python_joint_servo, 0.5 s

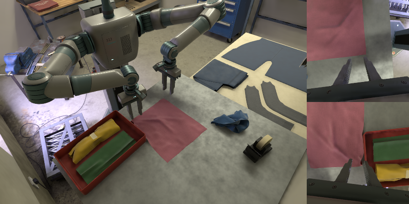R joints 105 36 -102 117 -81 82 82, 523 -141 104, 0 0 -100, -4 -100 0, 40. L joints 112 31 -110 124 -78 71 9, 476 103 104, 0 -3 -100, -98 -19 1, 42. Torso joints 658. Base. Camera 1130 -391 887, -58 35 -73, 56 83 -5
right.servo_j([1.827, 0.620, -1.782, 2.046, -1.418, 1.426, 1.436])
right.gripper.move(0.040)
left.servo_j([1.956, 0.539, -1.919, 2.167, -1.369, 1.246, 0.156])
left.gripper.move(0.042)
torso.move(0.658)
base.move(0.000, 0.000, 0.000)

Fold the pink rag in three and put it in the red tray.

right.servo_j([1.804, 0.617, -1.757, 2.004, -1.427, 1.448, 1.018])
right.gripper.move(0.045)
left.servo_j([1.966, 0.529, -1.939, 2.129, -1.359, 1.250, 0.122])
